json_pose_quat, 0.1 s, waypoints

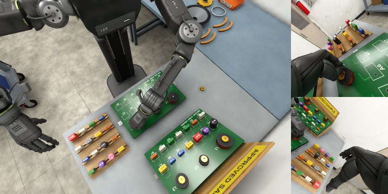R 454 -412 244, 0 0 -100, 99 14 0, 81, tips 13 -10 103, 18 89 104, 3 90 105, -11 90 102, -24 88 86. L 532 -134 43, 0 -1 -100, -28 96 -1, 0, tips 13 -42 97, 20 -44 106, 4 -48 106, -9 -36 47, -18 -35 43. Base. Camera 658 -136 702, -32 15 -94, 48 88 -2
{"right": {"position": [0.454, -0.412, 0.244], "rotation": [0.000, 0.654, 0.756, 0.001], "gripper": 0.081, "thumb": [0.013, -0.010, 0.103], "index": [0.018, 0.089, 0.104], "middle": [0.003, 0.090, 0.105], "ring": [-0.011, 0.090, 0.102], "little": [-0.024, 0.088, 0.086]}, "left": {"position": [0.532, -0.134, 0.043], "rotation": [0.001, 0.143, -0.990, 0.006], "gripper": 0.000, "thumb": [0.013, -0.042, 0.097], "index": [0.020, -0.044, 0.106], "middle": [0.004, -0.048, 0.106], "ring": [-0.009, -0.036, 0.047], "little": [-0.018, -0.035, 0.043]}, "base": [0.000, 0.000, 0.000]}

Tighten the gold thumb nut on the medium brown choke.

{"right": {"position": [0.454, -0.410, 0.245], "rotation": [0.001, 0.654, 0.756, 0.000]}, "left": {"position": [0.535, -0.125, 0.041], "rotation": [-0.001, 0.200, -0.980, 0.001], "gripper": 0.040, "thumb": [0.012, -0.009, 0.103], "index": [0.022, -0.065, 0.107], "middle": [0.005, -0.063, 0.105], "ring": [-0.009, -0.034, 0.055], "little": [-0.017, -0.033, 0.049]}, "base": [0.000, 0.000, 0.001]}
